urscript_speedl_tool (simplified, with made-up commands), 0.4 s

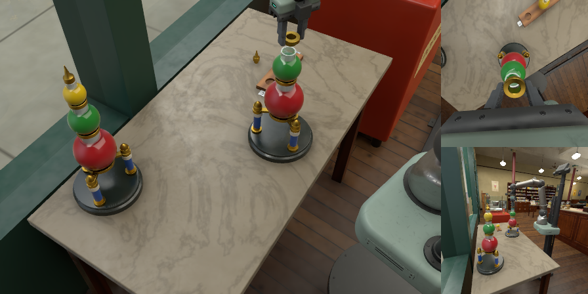R 153 711 935, 0 100 0, 90 0 45, 43. Base. Camera 1085, -2 77 64, 100 3 0

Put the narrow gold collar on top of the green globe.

speedl(in_tool([-0.006, -0.007, 0.023, 0.00, 0.00, 0.00]), a=5)
rq_move(179)
set_base([0.000, 0.000, 0.000])
